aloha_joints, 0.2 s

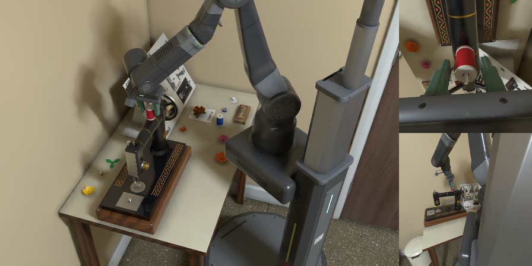R joints -61 30 99 -15 58 127, 353 306 298, 13 -20 -97, 84 55 0, 42. Torso joints 531. Base. Camera -649 907 1231, 58 -47 -67, -63 -77 0
[-1.072, 0.528, 1.723, -0.255, 1.021, 2.210, 0.38, 0.531, 0.000, 0.000, 0.000]

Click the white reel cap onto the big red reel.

[-1.071, 0.505, 1.709, -0.250, 1.056, 2.198, 0.38, 0.531, 0.000, 0.000, 0.000]
